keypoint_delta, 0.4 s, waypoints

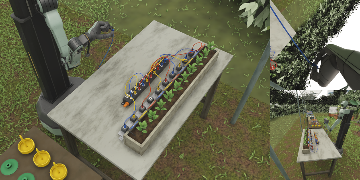R -122 1096 1364, 99 0 13, -13 0 99, 0, tips 23 42 129, 25 67 130, 8 54 76, -13 51 67. Base. Camera 2270, 0 77 63, 100 0 0

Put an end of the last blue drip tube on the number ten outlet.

R562576592496540499496540499t502510496i501491495m500500500r500499500 B500500500
